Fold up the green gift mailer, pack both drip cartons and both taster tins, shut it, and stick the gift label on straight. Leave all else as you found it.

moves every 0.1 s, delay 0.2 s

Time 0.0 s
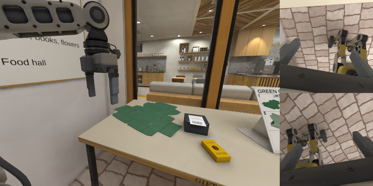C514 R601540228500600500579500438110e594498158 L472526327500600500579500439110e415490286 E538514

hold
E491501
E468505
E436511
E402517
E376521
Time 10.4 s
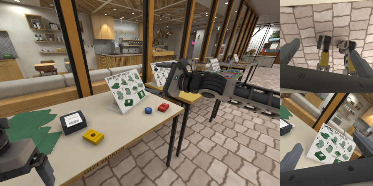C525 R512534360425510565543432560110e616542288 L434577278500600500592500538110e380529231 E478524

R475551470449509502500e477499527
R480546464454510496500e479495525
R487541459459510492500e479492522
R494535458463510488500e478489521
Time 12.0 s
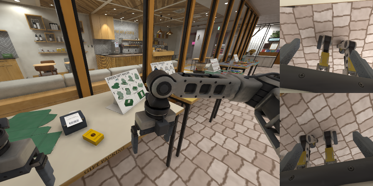C525 R512577312496600501592503540110e586529315 L434577278500600500592500538110e380528231 E478524

hold
hold
hold
B500500502
B500500508
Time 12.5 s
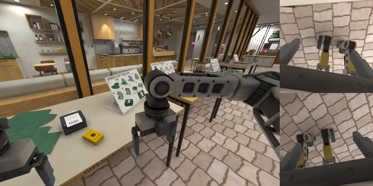C525 R513577311500600500592500538110e584528315 L434577278500600500592500538110e380528231 E478524

B500500516
B500500526
R499500500 B500500534
B500500542
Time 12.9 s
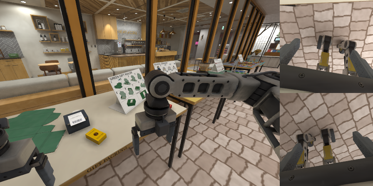C525 R513577311500600500592500538110e585528315 L434577278500600500592500538110e380528232 E478524

B500500550
L500500499 B500500557
B500500563
B500500568
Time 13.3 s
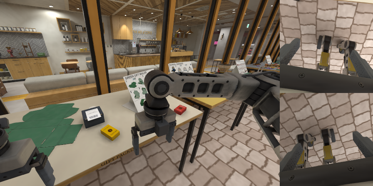C525 R513577311500600500592500538110e586528314 L434577278500600500592500538110e381528233 E478524

L499500500 B500500573
R499500500 B500500577
B500500580
B500500582
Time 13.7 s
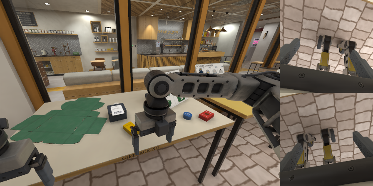C525 R513577311500600500592500538110e587528313 L434577278500600500592500538110e381528234 E478524

B500500583
B500500583
B500500582
B500500581
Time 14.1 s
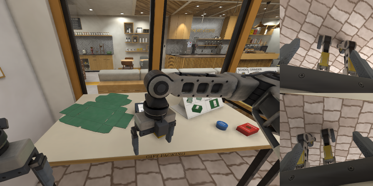C525 R512577311500600500592500538110e587528313 L434577278500600500592500538110e381528234 E478524

B500500578
B500500574
B500500569
B500500563
